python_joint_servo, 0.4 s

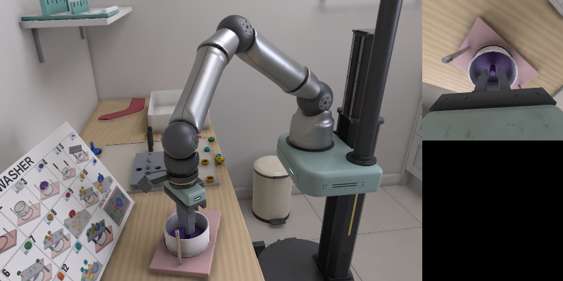R joints -15 49 38 87 -34 56 33, 492 377 864, 0 1 -100, 49 -87 -1, 22. Torso joints 484. Base. Camera 489 995 1372, -9 -90 -42, -99 11 -3
arm.servo_j([-0.264, 0.856, 0.667, 1.510, -0.589, 0.982, 0.583])
arm.gripper.move(0.022)
torso.move(0.484)
base.move(0.000, 0.000, 0.000)

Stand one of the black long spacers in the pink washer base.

arm.servo_j([-0.122, 0.754, 0.719, 1.583, -0.550, 1.018, 0.491])
arm.gripper.move(0.036)
